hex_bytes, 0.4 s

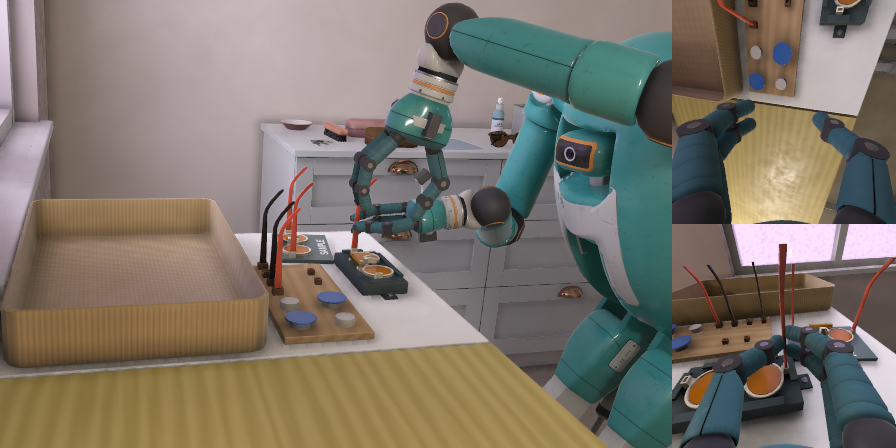R 68 358 1245, -97 16 -16, -16 0 99, 0, tips 0 -7 144, 12 7 146, -12 8 146. L 92 247 973, -25 97 -4, 92 25 29, 64, tips 0 41 145, 12 -40 146, -12 -40 147. Base. Camera 432, 2 28 96, 100 -7 0

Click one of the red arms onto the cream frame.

79D7FF8107FF7DE7FEFFF8008008008008008008008008008008008008008008007DC800800800800800800800800800800800800
